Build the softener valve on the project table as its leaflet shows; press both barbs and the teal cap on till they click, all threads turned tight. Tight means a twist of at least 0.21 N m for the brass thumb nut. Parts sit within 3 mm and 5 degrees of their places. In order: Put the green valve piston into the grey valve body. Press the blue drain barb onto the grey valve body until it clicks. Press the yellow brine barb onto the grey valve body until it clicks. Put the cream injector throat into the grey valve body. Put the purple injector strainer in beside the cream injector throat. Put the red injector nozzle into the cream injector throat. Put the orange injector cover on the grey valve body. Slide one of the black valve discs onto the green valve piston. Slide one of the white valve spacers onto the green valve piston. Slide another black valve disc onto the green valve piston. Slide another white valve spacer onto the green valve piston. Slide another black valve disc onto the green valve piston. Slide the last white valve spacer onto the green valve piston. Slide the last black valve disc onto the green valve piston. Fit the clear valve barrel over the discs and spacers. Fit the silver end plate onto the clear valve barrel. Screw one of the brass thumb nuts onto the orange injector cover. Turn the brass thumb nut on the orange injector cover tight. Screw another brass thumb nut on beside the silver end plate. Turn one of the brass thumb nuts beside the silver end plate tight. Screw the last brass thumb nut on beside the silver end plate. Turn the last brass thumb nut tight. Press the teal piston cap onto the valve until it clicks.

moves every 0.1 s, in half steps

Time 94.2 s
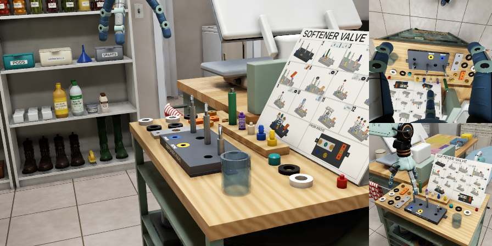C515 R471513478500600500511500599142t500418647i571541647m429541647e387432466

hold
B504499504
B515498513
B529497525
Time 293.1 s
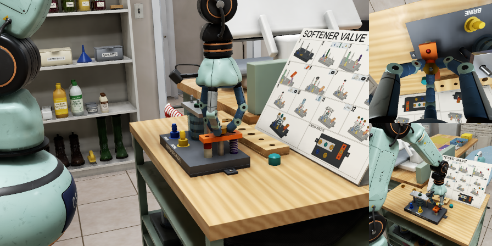C515 R516563469500600500549500587023t500481646i518509646m483509646e455439464

R502500502500614500500
R502500502500614500500
R502498502500612500500
R502498502500612500500
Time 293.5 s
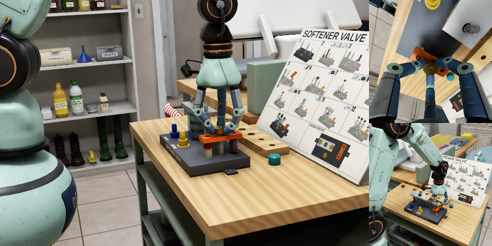C515 R516563469499600500598501521023t500481646i518509646m483509646e456439464

R504500502500614498500t500512494i484496493
R504500500500614498500
R502498500500614500500
R504498500500616500500
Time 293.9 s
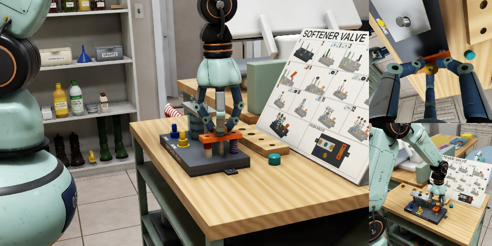C515 R516563469499600500580500440023t500481646i517509646m482509646e456439464

R504500500500614500500
R502498500500614498500
R502498500500614498500
R502500498500614500500
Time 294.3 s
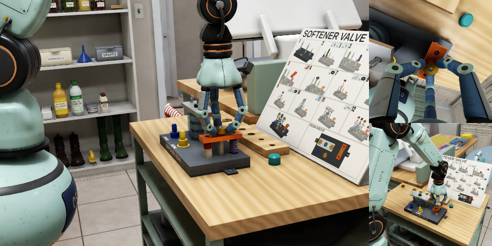C515 R516563470500600500506500400023t500481646i517510646m482509646e455439464

R502500498500616500500
R502498500500612500500
R500498500500612500500
R500500498500614500500
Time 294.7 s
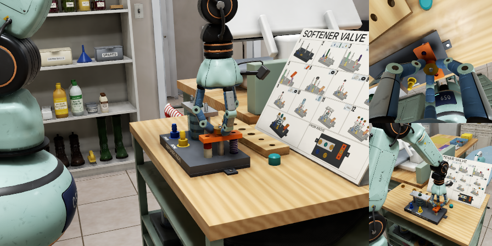C515 R517563469500600501429500430023t500481646i517510646m482509646e456439464

R500500500500608500500
R500498500500566500500
hold
Rt500509496i488495494m514493493
